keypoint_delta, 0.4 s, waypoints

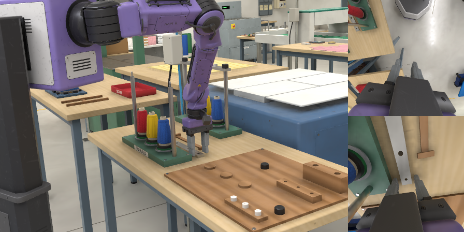R 56 520 1520, 0 100 0, 87 0 49, 44. L -473 173 1760, 0 100 0, -99 0 -14, 32. Base. Camera 534, -1 25 97, 100 6 0

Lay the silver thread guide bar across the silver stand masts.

R435460617500500500499500500 L500500500499500500499500500 B500500500
